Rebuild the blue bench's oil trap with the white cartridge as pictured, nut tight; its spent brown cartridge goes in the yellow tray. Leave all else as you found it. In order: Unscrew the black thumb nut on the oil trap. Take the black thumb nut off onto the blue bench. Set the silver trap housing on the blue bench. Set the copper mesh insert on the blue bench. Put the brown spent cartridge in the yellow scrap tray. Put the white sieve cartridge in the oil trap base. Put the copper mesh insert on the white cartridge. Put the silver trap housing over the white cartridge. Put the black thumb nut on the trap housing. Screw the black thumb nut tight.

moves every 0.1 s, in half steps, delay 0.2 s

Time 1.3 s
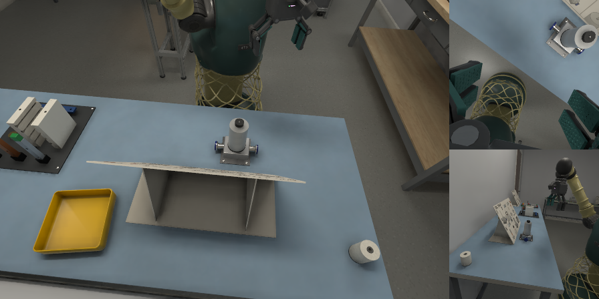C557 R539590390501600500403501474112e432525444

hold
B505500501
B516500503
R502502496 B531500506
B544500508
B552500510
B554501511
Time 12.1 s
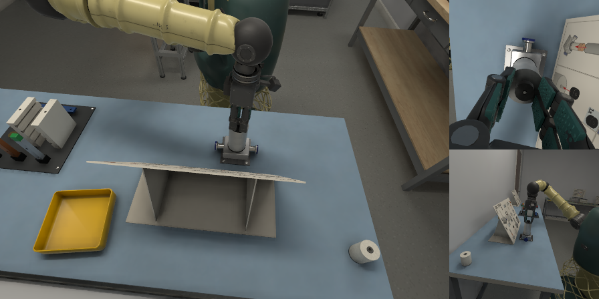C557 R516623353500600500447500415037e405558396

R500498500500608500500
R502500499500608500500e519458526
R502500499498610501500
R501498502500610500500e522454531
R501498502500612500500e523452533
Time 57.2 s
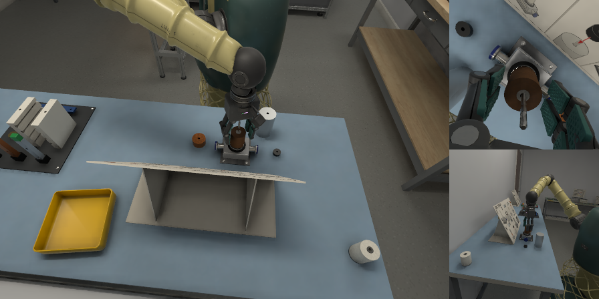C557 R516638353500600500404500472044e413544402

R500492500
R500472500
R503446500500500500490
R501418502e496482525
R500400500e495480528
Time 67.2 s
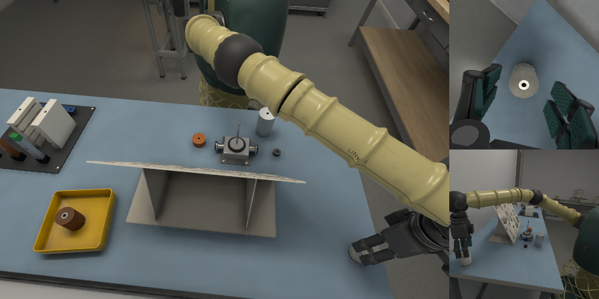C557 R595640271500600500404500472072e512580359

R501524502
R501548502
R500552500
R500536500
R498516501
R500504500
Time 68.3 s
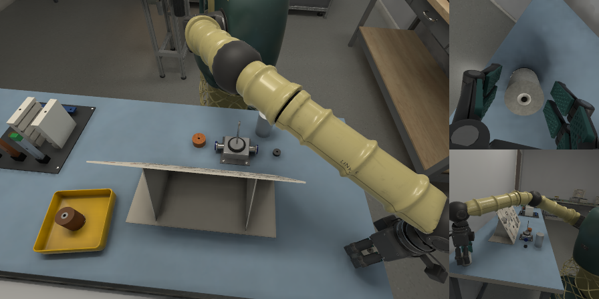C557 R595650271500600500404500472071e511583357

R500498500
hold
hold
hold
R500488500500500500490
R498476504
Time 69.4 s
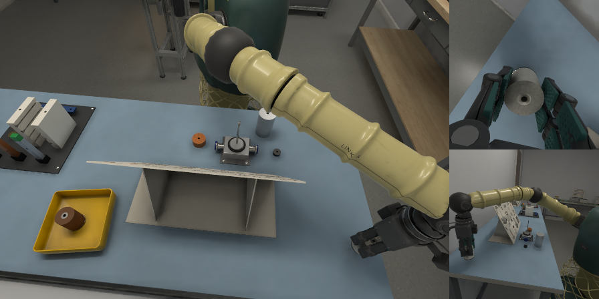C557 R590636280500600499404500472043e503573360

R455448581e416432530
R453452583e416442530
R449452580e418446534
R445454578e420450535
R442454581501500502500e419454538
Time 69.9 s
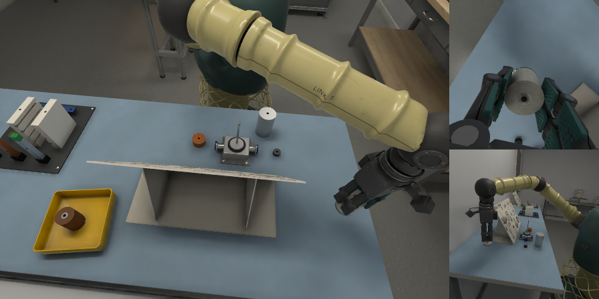C557 R579624300500600499404500472043e480555368

R440454577e420460540
R437456574e419464541
R435456571e420470540
R431458569
R426458565
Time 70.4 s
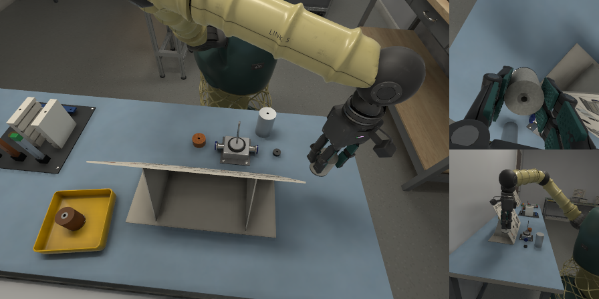C557 R560611322500600499404500471043e458544379

R424460562e415488543
R421466561
R417472559
R414478559e409506545
R413486560e407516545
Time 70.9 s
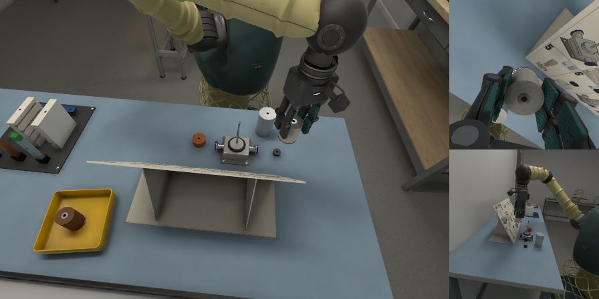C557 R538602338500600499404500471043e434540392

R411500558e408522543
R416512555e413528540
R437530543
R457544529
R480542514
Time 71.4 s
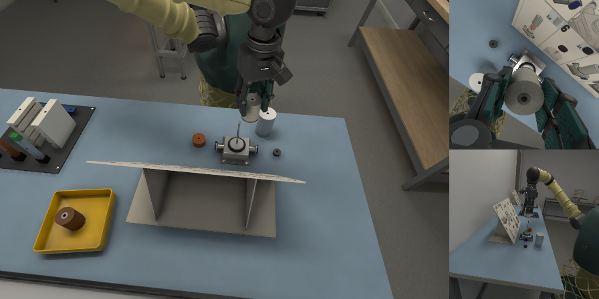C557 R518605352500600499404500471043e410546403

R495528506
R501514502
hold
hold
R500498500
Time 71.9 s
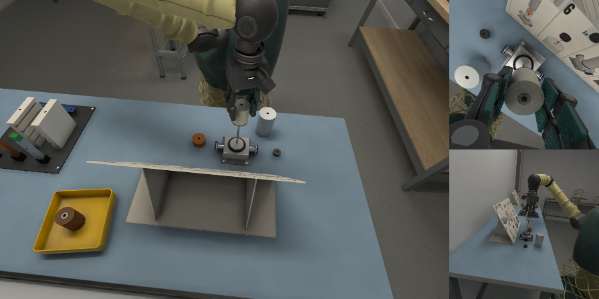C557 R516611353500600500404499471043e407548403

hold
R501502502
R501508502
R501512502
R500518500
R502534499e495516489
R503554500e496522483
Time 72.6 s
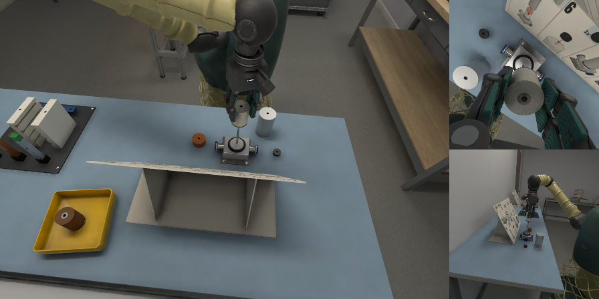C557 R516613353500600500404499472043e407549402

R500576500e496524481
R500588500e497524478
R501580502e498522480
R501562502
R500538500
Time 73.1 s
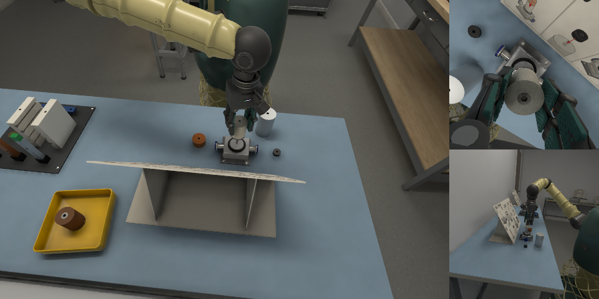C557 R516634353499600500404499472043e407555397

R500520500
R501508502
hold
hold
R500502500500500500528
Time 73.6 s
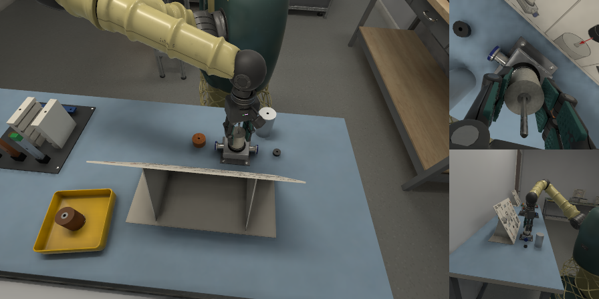C557 R516639353500600500404500472043e407556396

hold
hold
hold
hold
hold
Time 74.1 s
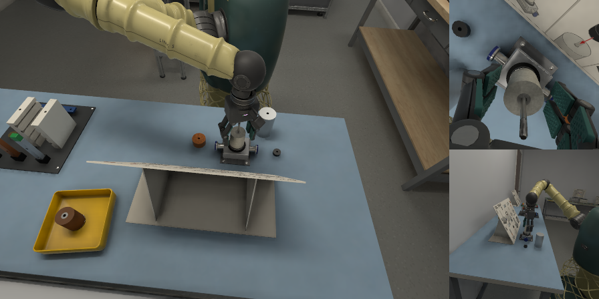C557 R516640353500600500404500472072e407557395

R501490502
R501476502
R501458502
R501438502e498488514
R502428499e498486514
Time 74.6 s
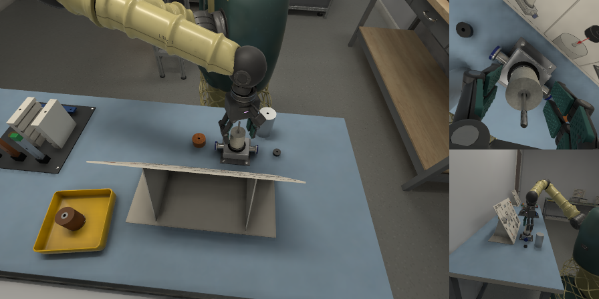C557 R516633353500600499404500472072e407555397

R500432500e500484514
R488446504
R467458509
R438474517
R411492524e420552543
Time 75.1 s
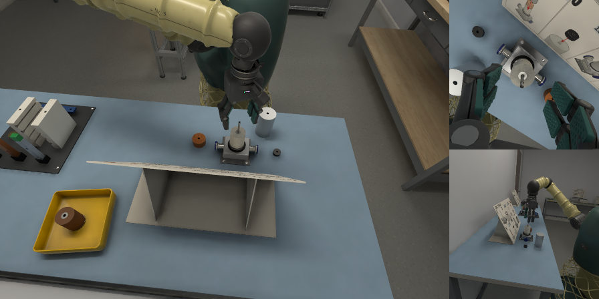C557 R513619354500600499404500472072e403553403

R401518526e410574542
R407548525e415584536
R426574521e428600517
R447592516501500502500e442604502
R463600510e460586496
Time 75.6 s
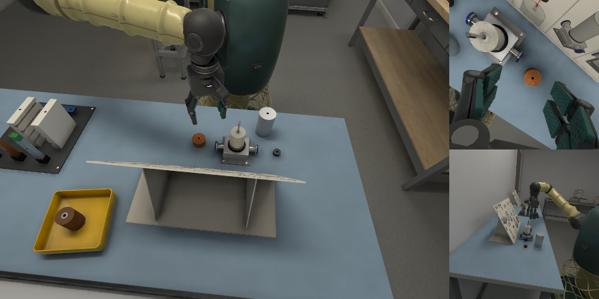C557 R490626360501600499404500471072e381573412

R482594506e478554496
R493576505e489534495
R500546503e497518495
R501520502
R501508502
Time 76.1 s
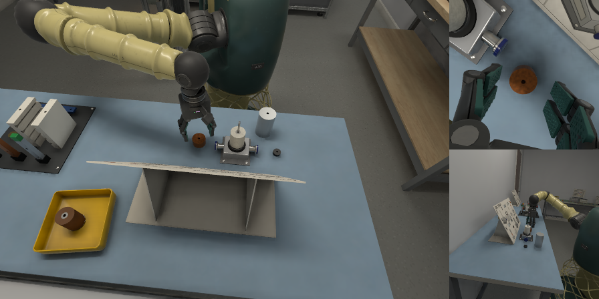C557 R484649361500600500404500471072e375588411

hold
hold
R503520500
R503538500
R503540500
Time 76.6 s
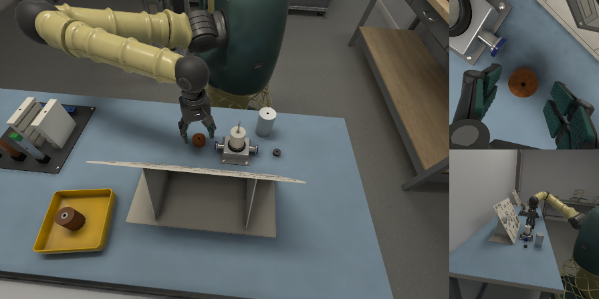C557 R484652362500600500404500472072e375589411

R501530502
R501516502
hold
hold
R500500500500500500464
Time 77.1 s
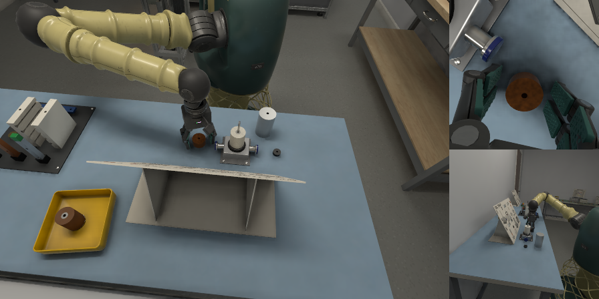C557 R485658362500600500404500472072e375590410

hold
hold
hold
hold
hold
R503498500
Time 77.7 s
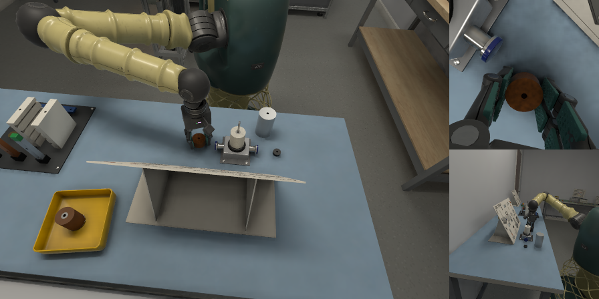C557 R485658362500600500404500472043e375590410

R503488500500500500490
R501476502
R503450500
R508424497e508474504
R517406496e517460500
R527404493e527444496
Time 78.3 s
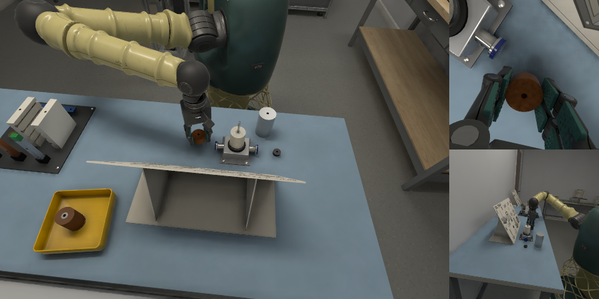C557 R486645361500600500404500471043e376587411

R539404489e539430489
R551412488e547426484
R561422486e558424478
R570432482e566426475
R581446479e575430471
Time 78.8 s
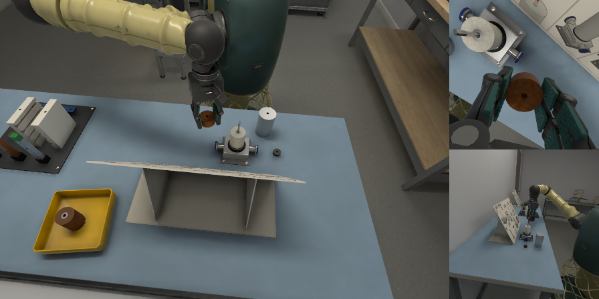C557 R498621358500600500404500471043e387568407

R585462478e576438468
R572482481e562456470
R550502487e541478478
R523516494
R506520498
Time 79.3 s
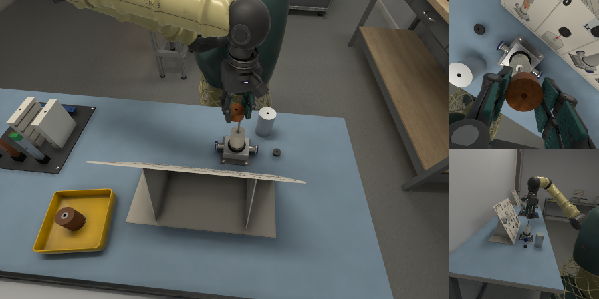C557 R516615353499600500404499472043e405554400

R500514500
hold
hold
hold
R501504502
R501508502
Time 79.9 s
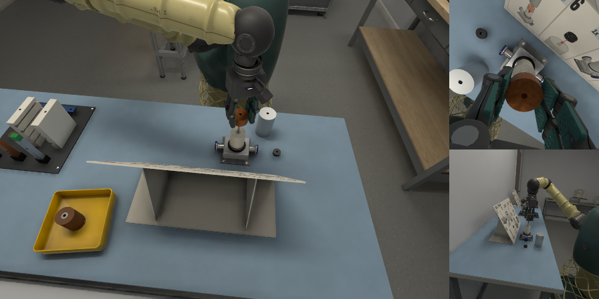C557 R516618353500600500404500472043e406554399

R500514500
R500518500
R500528500
R501536502
R501540502e496516488
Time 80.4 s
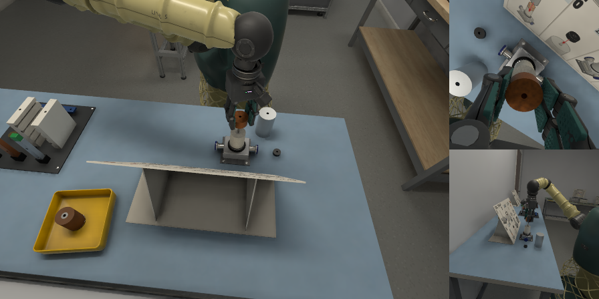C557 R516621353500600500404500472043e406555398

R501536502e496516488
R500528500
R501518502
R501508502
hold
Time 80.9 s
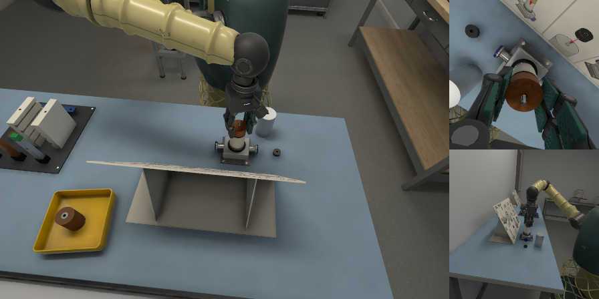C557 R516631353500600500404500472043e405558396

hold
R500502500500500500539
hold
hold
hold
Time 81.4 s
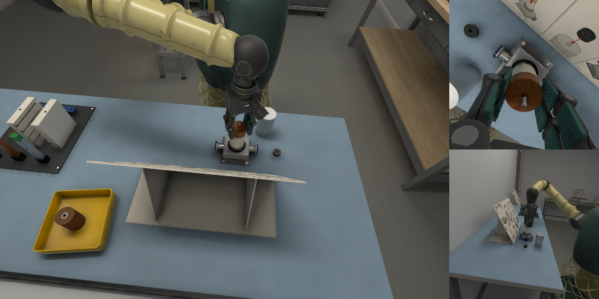C557 R516632353500600500404500472069e405558396

hold
hold
R503492500
R503476500
R500458500
R501444502e498488511
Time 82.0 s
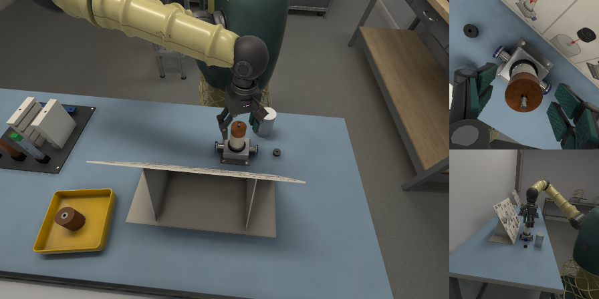C557 R516630353500600500404500472082e405557396

R511444509
R527456520
R549472541
R569488559e548462495
R579504566e558464488
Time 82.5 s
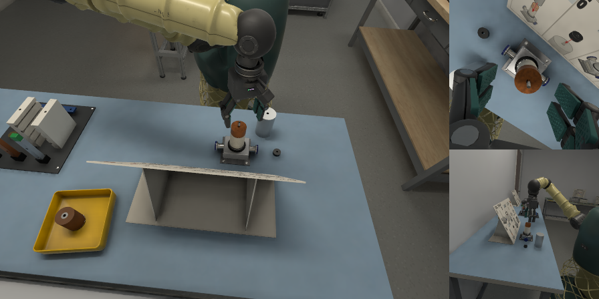C557 R520618356500600500404500472082e409551399

R579522566e563466485
R569542559e558474481
R550558543e545488477
R529556523
R511540509
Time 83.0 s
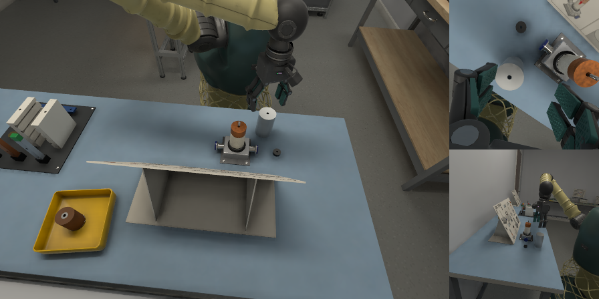C557 R540625374499600499404499472082e425542395

R502522503
hold
hold
hold
R500526500
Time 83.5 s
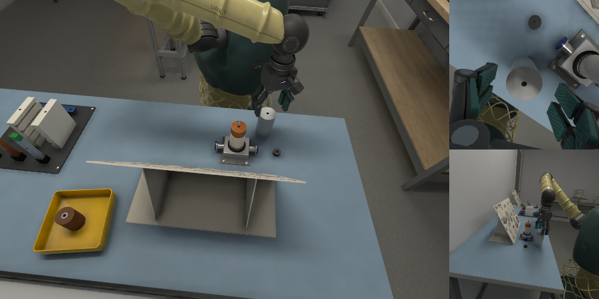C557 R542631375500600500404500472082e427543393

R500550500e506516481
R502552499
R502538499
R501520502
hold
